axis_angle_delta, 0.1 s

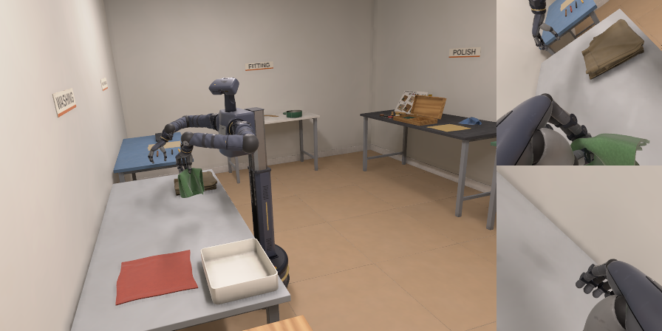R 501 -247 222, -1 0 -100, 100 0 -1, 65, tips 15 7 124, 21 87 125, 4 87 125, -13 87 121, -28 90 109. L 419 273 272, 0 0 -100, -12 99 0, 5, tips 16 -30 125, 23 -51 126, 7 -50 126, -13 -48 121, -28 -49 109. Base. Camera 793 2126 835, -35 -89 -29, -92 38 -8

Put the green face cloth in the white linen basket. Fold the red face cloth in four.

right position: 0.0 0.1 0.1; rotation: 0.08 -1.00 0.05 0.1
left position: 0.0 0.1 0.0; gripper: 0.0; thumb: 0.3 -3.5 -1.5; index: -0.4 2.1 -1.0; middle: -0.2 1.0 -0.5; ring: 0.0 0.0 0.0; little: 0.0 0.0 0.0
base: 0.0 0.0 5.4
